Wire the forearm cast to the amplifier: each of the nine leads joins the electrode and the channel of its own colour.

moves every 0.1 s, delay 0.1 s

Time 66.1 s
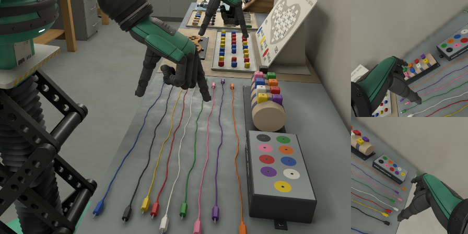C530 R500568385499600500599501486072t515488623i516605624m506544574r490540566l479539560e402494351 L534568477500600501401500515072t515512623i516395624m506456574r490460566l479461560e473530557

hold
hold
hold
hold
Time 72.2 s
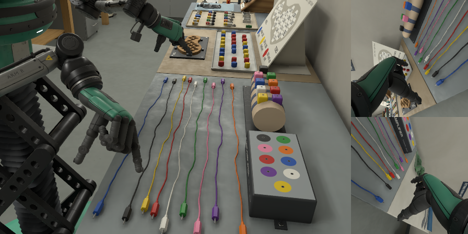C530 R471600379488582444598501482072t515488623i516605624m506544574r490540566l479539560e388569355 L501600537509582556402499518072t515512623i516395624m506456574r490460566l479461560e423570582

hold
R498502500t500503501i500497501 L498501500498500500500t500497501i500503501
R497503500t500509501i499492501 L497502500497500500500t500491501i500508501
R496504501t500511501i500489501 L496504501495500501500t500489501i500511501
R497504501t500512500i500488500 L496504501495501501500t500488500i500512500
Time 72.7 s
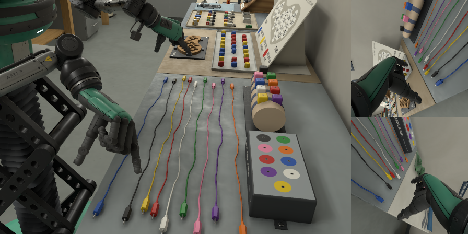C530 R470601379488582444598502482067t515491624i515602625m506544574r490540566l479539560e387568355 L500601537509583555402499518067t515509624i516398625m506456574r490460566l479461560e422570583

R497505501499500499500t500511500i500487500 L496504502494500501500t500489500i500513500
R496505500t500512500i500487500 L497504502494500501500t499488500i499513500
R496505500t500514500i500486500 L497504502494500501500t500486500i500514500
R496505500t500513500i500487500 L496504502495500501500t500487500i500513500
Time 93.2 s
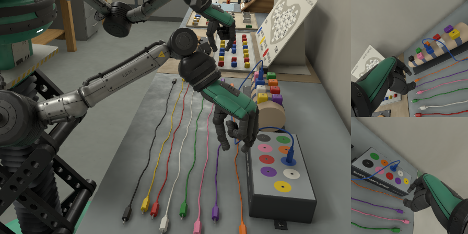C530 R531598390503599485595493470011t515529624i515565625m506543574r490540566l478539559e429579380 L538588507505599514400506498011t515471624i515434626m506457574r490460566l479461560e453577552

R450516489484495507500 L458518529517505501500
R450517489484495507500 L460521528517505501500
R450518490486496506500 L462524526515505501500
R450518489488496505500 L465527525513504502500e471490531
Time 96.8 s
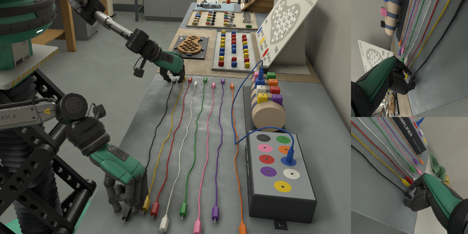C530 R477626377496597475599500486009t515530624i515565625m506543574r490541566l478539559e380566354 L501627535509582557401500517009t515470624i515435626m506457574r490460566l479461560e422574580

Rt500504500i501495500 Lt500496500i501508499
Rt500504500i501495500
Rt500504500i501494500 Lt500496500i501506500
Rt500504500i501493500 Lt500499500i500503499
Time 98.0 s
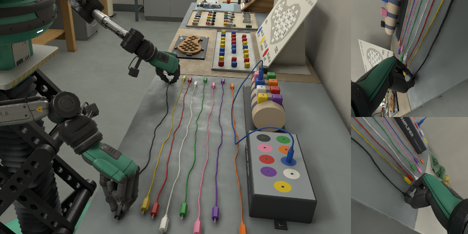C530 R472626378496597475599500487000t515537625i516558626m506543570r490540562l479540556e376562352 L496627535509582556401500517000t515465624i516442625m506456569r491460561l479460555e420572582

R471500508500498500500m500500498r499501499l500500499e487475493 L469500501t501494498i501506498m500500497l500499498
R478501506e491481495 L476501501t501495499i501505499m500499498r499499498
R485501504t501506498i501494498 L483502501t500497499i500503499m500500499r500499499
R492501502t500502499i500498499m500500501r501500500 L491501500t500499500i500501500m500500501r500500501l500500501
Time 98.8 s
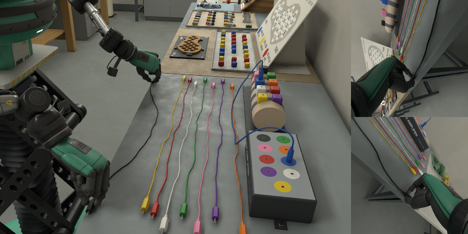C530 R459626382497597475599500489000t515536624i516560626m506544569r491541560l478540555e370551349 L481627535510582556402500518001t515465624i516441625m506456567r490459560l478460554e415566587

Rt500494500i499505500m500500501r500499501 Lt501504500i500497499
Ri499506499m500500502r499499503l500500502 Li500496499
Ri499506499m500499503r499498503 Lt500501500
Rm500499503r499500502 Lm500500502r500500502l501500502
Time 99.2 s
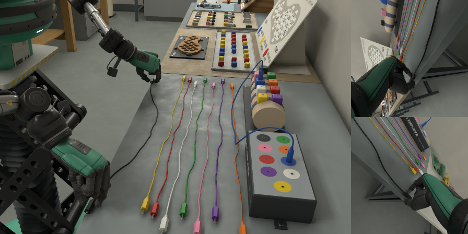C530 R458626382497597475599501489008t515531624i515563625m506544570r491540561l478540556e370551349 L481627535510582556402500518007t515469624i516438625m506456567r490459560l478460554e415566587

R500500500499500499500i500500501m500500502r500500502l500500502 L500500500501500499500t500501501l500500503
R499501501493502497500i500498501m500500502r500500502 L500501500503499496500i499499501m500500502
R499501502488503494500r500500502 L499502500505497492500m500500502r500500502l500500502
R498502503485505493500l501499501 L498502499506497489500m500500502r500500502l501500502
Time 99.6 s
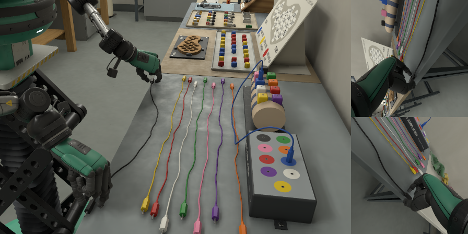C530 R459626382498596471599498488010t515530624i515566626m506543573r490540564l478540558e369553350 L481627535511581558402501517009t515470624i516436625m507456569r490459562l478460557e414567586

R498502503484505492500i500498500m500501501r500501501 L498502499506497488500m500500502r500500502
R499502503483505492500i500499500 L498501499506497489500m500500502r500500502
R499502503483505492500 L499501499506497489500m500500502l500500501
R499502503484505492500 L499501499506497489500m500500502
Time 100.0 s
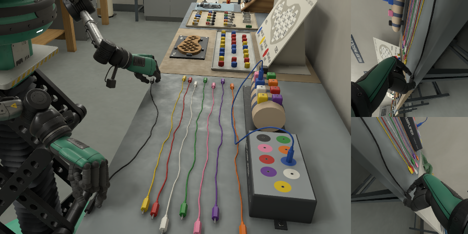C530 R458627382504589454598487484010t515529624i515564626m507543574r490540566l479539559e366566358 L481628535520575564402514514010t515470625i515435626m507456571r490459564l479460558e412573583

R499502502484504493500 L499502499506497488500m500500502r500501501
R499502502484504493500 L499502499506497488500
R499503502484505492500 L499502499507497489500
R500503502484505492500 L499502499507497489500
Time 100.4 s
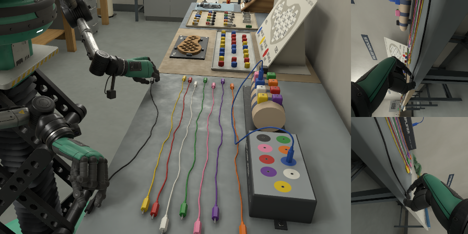C530 R458627382510574433594471482010t515529624i515564626m507544574r490540566l479539559e365576367 L481628535529564571405530512010t515470625i515435626m507456573r490460566l478460559e410578578

R500503502484505492500 L499502499506497489500
R500502502484505492500 L499502499506497489500
R500502502485504493500 L499502499506497490500
R500501501490503495500 L499501499504498493500
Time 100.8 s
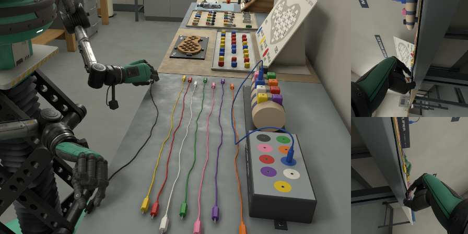C530 R458627382512556418589457483010t515529624i515564626m507544574r490540566l479539559e367584375 L481628535535553577410543511010t515470625i515435626m507456574r490460566l478460559e409583573

hold
L500500500
hold
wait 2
R500501501495502501500 L501501500504496499500
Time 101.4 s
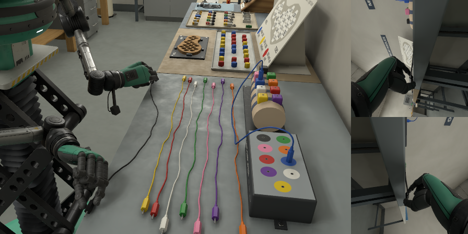C530 R458627382512548413586451485010t515529624i515564626m507544574r490540566l479539559e368586378 L480628534537548580413548511010t515470625i515435626m507456574r490460566l478460559e409584571

R501502502491505502500e510510511 L502502500509492499500e494516479
R502503503488506502500 L502502499512489499500e490520471
R502503502488507502500 L501502499512489500500e489519469
R501503501488507502500 L501502499512489499500e493517470
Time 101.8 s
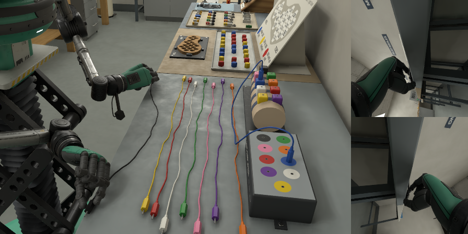C530 R458628383506539408586452485010t515529624i515564626m507544574r490540566l479539559e371589381 L481629535530539587413548508010t515470625i515435626m507456574r490460566l478460559e407589564

R502503501489506502500 L501502499511490499500e494514471
R502502501491505502500 L501501499508493499500
R501501501494503501500 L501500500505495499500e496506485
L500501500503498500500
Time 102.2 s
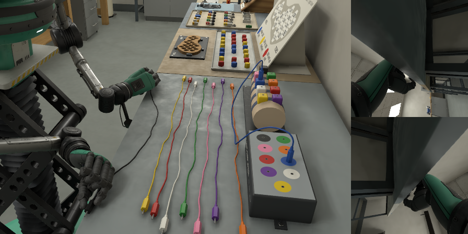C530 R458628383497525403586452485010t515529624i515564626m507544574r490540566l479539559e376593387 L481629534518525595413549504010t515470625i515435626m507456574r490460566l478460559e405595553

hold
L500499500
Rt500503500i500496500 Lt500496500i501504500
Rt500505500i501494500 Lt500494500i501506500
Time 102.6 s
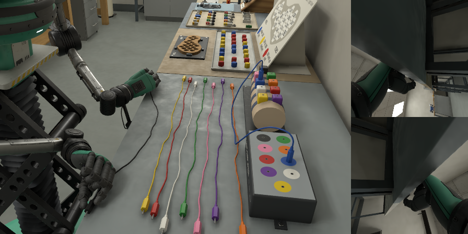C530 R458628383496522403586452486010t515529624i515564626m507544574r490540566l479539559e376594388 L481629535516523596413549503010t515470625i515435626m507456574r490460566l478460559e404596551

Rt500505500i501493500 L500500500i501506500
Rt500505500i500498499 Lt500494500i501506500
Rt500505500 Lt500497500i500503500
Rt500505499i501492498 Lt501489496i502512496m500500499r500500499
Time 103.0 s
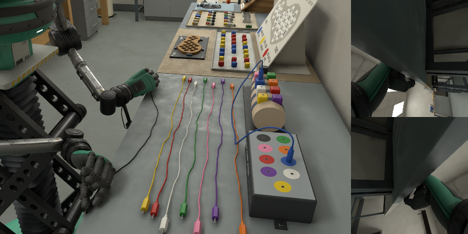C530 R458628383496522403586452486003t515534625i516559626m507544574r490540566l479539559e376594388 L481629535517523596413549503002t515465625i516440626m507456574r490460566l478460559e404596552

Rt502516494i504480493m500500497r500500498l500500498 Lt503478491i504523490m500500497r500500497l501500498
Rt503526488i506470487r500500497 Lt504470485i506530484
Rm500500497l501500497 Lm500500497r500500497l501500497
R500500500t504527487i504471485m500500497r500500497 Lt504469486i506530485m500500497r500500497
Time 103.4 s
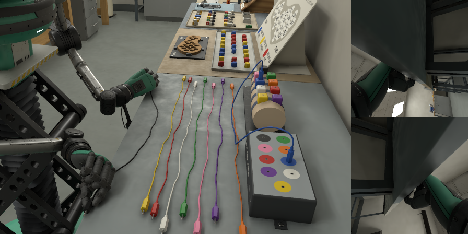C530 R458628383496522403586451486000t514536624i518557626m507544572r490540564l479539558e376594388 L481629535517523596413549503000t515464624i516443625m507456571r490460564l479460558e404596552

Rt505521492i504479491m500500497r500500497l501501498 Lm500500497l501500498
Rt504513496i502487495m500500497l500500498 Lm500500497r500500497l500500498
Rm500500497r500500497l500500498
Rm500500497l500500498 Lt504470486m500500497r500499497l500500498
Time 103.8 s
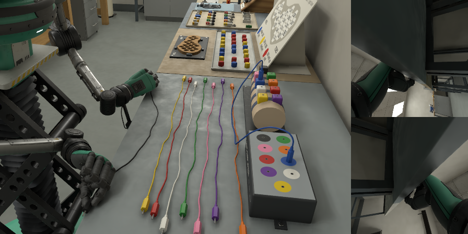C530 R458628383496523403586452486000t514536624i516556625m507544569r490540561l479540556e376594388 L481629535517523596413549504000t515463624i516443626m507456568r490460561l479460555e404596552

R500495501504500500500t503514495m500500497r500501497l500501498 L500495499496501500500e492499500
R500486503512499499500 L499486497488502502500m500500497r500499498l500499498e479498501
R502477506518498498500m500500497r500501498l500501498 L500475495482503503500e470496501
R506473509521497498500 L503468495480504503500e476496502
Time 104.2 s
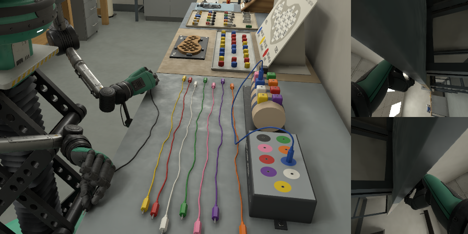C530 R459626384497529404586452483001t515535624i516556625m507544565r490541558l479540553e375593387 L481627534517530594412548501000t515463624i516443626m507456565r490459558l479460553e401595552

R511471511521497498500t503517494i503484494m500501498r500501499 L509463494480504503500m500499498r500499499l500499499
R516472513520497498500t503514495i502487495l500501499 L514461493480504503500
R520471514520497498500r499501499 L516459492480504503500
R521471514520497498500r499501499 L516460492479504503500r499499499l500499499
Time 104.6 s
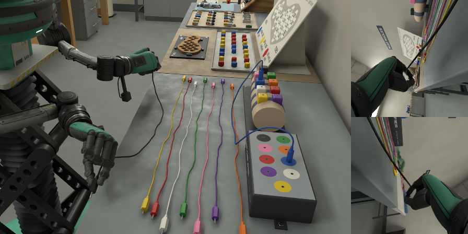C530 R462616388501555417586456473001t515535624i516556626m507545563r490542557l478541551e372591384 L484614531519555581410542493000t515463624i516443626m507455563r490459557l478459552e394594553

R521471514521497498500r499501499 L518461492479504503500
R522474514521497498500e518508510 L521463493480504503500e520507486
R526476516521497498500 L524467492480504503500e527509482
R530477518520497498500 L528470492480504503500e532508478
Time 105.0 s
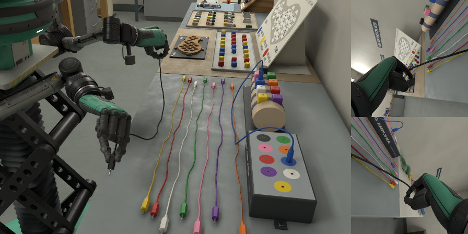C530 R471606395506576436586463465001t515535624i516557625m507545563r490542556l478542551e377594388 L491599527520577561407535486000t515463624i516443626m507455562r490458556l478458551e399596549

R535479521520497498500 L532473491479504503500e537507474
R541480523521497498500 L535476491479504503500e544502479
R545484526521497498500r500501500 L538481490480504503500e548497486
R548485527520497498500t503517494i503484493e552498515 L541483490480504503500e548492493
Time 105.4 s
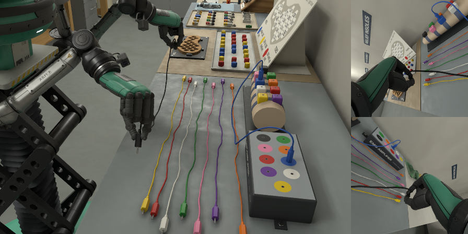C530 R485598404510591460587472459001t515535624i516557625m507545563r490543556l478542551e391598397 L504589523518592536405526482000t515463624i516443626m507455562r490458556l478458551e414599539

R549488528519498498500t503520493i504481492e554491501 L543486490480503502500e545490492
R549489527519498498500t503523491i504478490e551486495 L543488490480503502500e542488494
R549490526520498498500t504526489i503475488e547483494 L543489489481504503500e539485499
R549490525520497497500t506527488i499472485e543480490 L543489491480504503500e536483498
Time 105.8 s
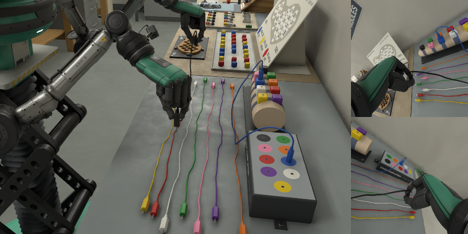C530 R502594414513598483588481456000t515536624i521556626m507545563r490543556l478542551e412596401 L518584519516598513404518481000t515463624i516443626m507455562r490458556l478458551e432596536

R547493523519498497500t509528487i503471485e536480492 L541492492481503502500e531484499
R543497520516498498500e530482495 L538496493484502502500e526485502
R537499515513499498500e524483494 L533499495487502501500e521487502
R530501510511499499500e518485492 L527501497490502501500
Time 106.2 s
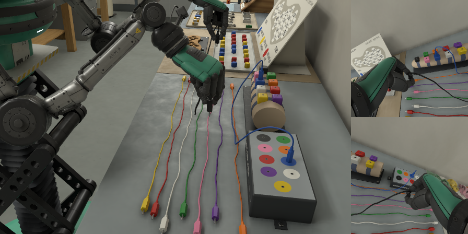C530 R523590427515598512589491456000t514536624i516556625m507545563r490543556l478542551e428588398 L537580513510598484402508482000t515463624i516443626m507455562r490458556l478458551e446589536

R520502505508499499500e511490492 L517503498493501500500
Re504495495 L508502499497500500500
R501502500t503525489i505474488
Rt502517493i503482492m500500499r500500499
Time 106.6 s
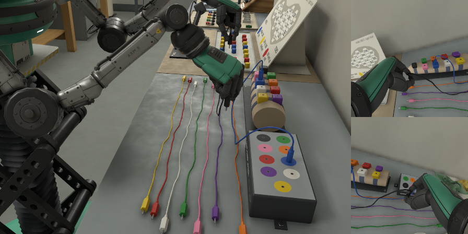C530 R532590430516596523590495456000t517536624i516557625m507545563r490543556l478542551e434584396 L545580512509596474401505484000t515463624i516443626m507455562r490458556l478458551e450586535

Rt501512496i502486495 L499500500
R500500499500501500500
hold
hold
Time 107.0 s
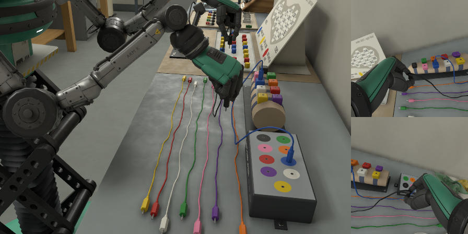C530 R532590430516596523590495456001t517535624i516557626m507545562r490543555l478542551e433584396 L545580512509596474402505483000t515463624i516443626m507455562r490458556l478458551e450586535

hold
hold
hold
R500500500
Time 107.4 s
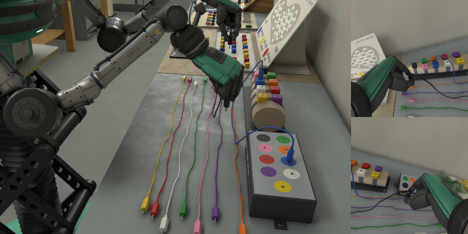C530 R532590430517596523589495456001t517535624i516557626m507545562r490543555l478542551e433584396 L545580512509596474402505483000t515463624i516443626m507455562r490458556l478458551e450586535

hold
hold
hold
Rt500514495i502487495m500500501
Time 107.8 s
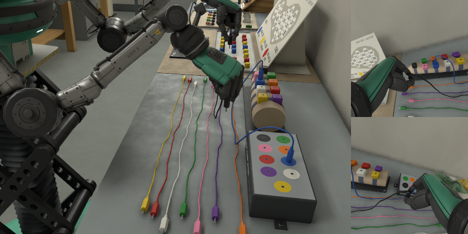C530 R532591430516596523589495456001t517535624i516557626m507545562r490543555l478542551e433584396 L545581512509596474402505483000t515463624i516443626m507455562r490458556l478458551e450586535

hold
R503501498 L506502500
R509504495 L516505500499500501500
R517507492499500499500 L527508500
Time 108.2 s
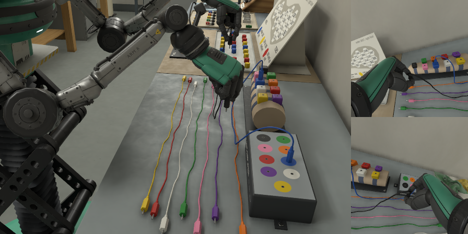C530 R532591430516596523589495456001t516535624i516557626m507545563r490543555l478542551e433584396 L545581512509596474402505483000t515463624i516443626m507455562r490458556l478458551e450586535

R523510490498501499500 L534510501499500501500
R526511489 L537511501
R527511489t502515495i503485494e513489500 L536511501499500500500
R526511490t502518493i503482492e514485494 L534511500
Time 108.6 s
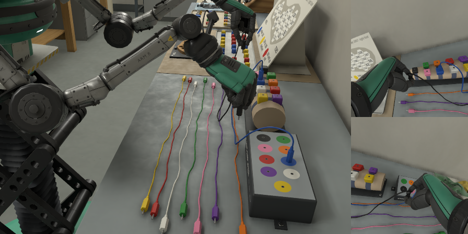C530 R541594426517596521589494455001t515535624i516557626m507545563r490543555l478542551e437581397 L558585512507596473401502483000t515463624i516443626m507455562r490458556l478458551e457580534

R526511489t502521492i504479491e514484495 L531511500
R523511491t503524490i505476489e512488500 L526512500
R518512493t503527488i505474487 L520513500t505470486i506530484r500499500
R511510497t504529486i506471485 L512510501e505494503
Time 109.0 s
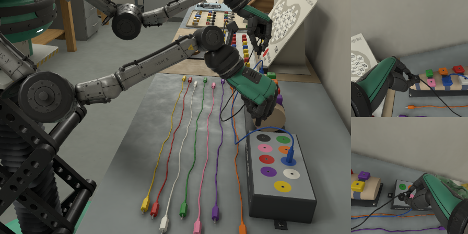C530 R551599422517596521589494455000t515535624i516556625m507545563r490543555l478542551e442575396 L570590513507596472401502484000t515463624i516443626m507455562r490458556l478458551e464573532

Rt503525489i505475488 L505504501
Rt502517494i503482493m500500499
Rt501512496i502486495
hold
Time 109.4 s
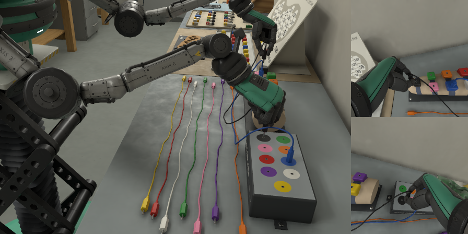C530 R554602422517596521589494455000t515536624i516557625m507545563r490543555l478542551e444575397 L573593513507596472401503483000t515463624i516443626m507455562r490457556l478458551e465571532

R500501501 L500500499
R501503504 L501503496
R501505508499499499500e501497499 L501505494
R501506506e501496496 L501507495
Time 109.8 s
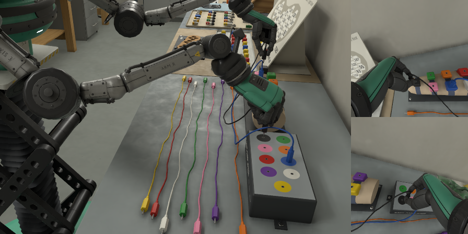C530 R554602422517596521589494455001t515535624i516557626m507545562r490543555l478542551e444575397 L573593512507596472401503483000t515463624i516443626m507455562r490457556l478458551e465572532

R500507502e501497495 L501507498
R500509499 L500508500
R500508500 L500507500
hold
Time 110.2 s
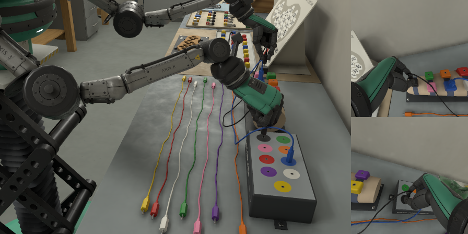C530 R555605424518596520589492456001t515535624i516557626m507545562r490543555l478542551e444574396 L574596511507596472401503483000t515463624i516443626m507455562r490457556l478458551e465572531

Rt501516494i503483493m500500501 L500504500
Rt502519493i504480492
Rt502522492i504477490 L500503500
Rt502525489i503473486
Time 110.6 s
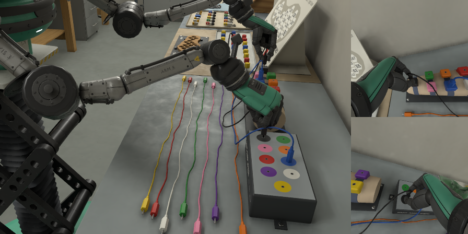C530 R555606424518596520589492456000t515536624i518557626m507545563r490543555l478542551e444574396 L574596511508596472401503483000t516463624i516443625m507455562r490457556l478458551e465572531

Rt503525489
Rt505527488i502470484
hold
R500504499t507531485i505467481 L500502500t505467484i507533482
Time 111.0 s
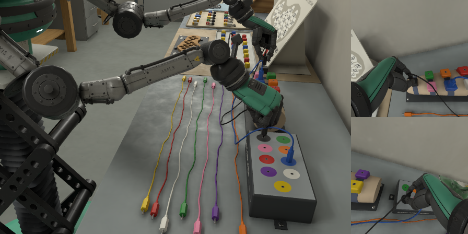C530 R555606424518596520589492456000t511537623i518556626m507545563r490543555l478542551e444574396 L574597511508596472401503483000t516463624i516443625m507455562r490457556l478458551e465572531

R499508499t509535482i507464478 L500506500t506463480i508537478
R499512498t509536481i507463477 L500511501i508537477
R499514498i507462477 L499514501t506462479
R499517498t510536481 L499516501
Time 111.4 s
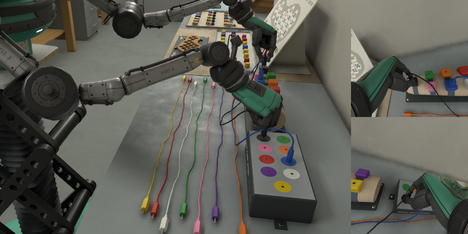C530 R555606424519596520589492456000t510537623i517556625m507545563r490543555l478542551e444574396 L574597511508596472401504483000t516463624i516443625m507455562r490457556l478458551e464572531

R500519498 L500517501
R500521498 L500518501t505464481i508538477
R500519497 L500517501
Lt504463479
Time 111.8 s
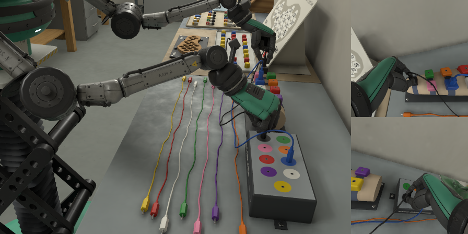C530 R554608424520596521589491456000t510538623i517557626m507545563r490543555l478542551e443575396 L573599511509595472401505483000t517462624i516442625m507455562r490457556l478458551e464573531

R500517497500501503500
hold
hold
R500508498 L500507500
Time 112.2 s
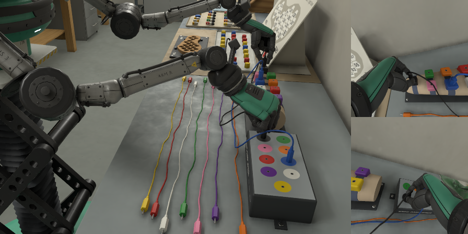C530 R554608424520596521589491456000t510539622i517557626m507545563r490543555l478542551e443575397 L573599511510595472401505484000t517462624i516442626m507455562r490457556l478458551e464573531

R500501500r500500501 L500500499t502472487i506531485
R500500500t508525489i505470485m500500502r500499502l500499501 L501499499t501490497i502512496
Rt506507498i501490495m500499503r500499504l501498505 Lt500501500i501500500
R499501499t506493501i499505499m499499509r500498508l500499505 L499500500t501501500i500499500
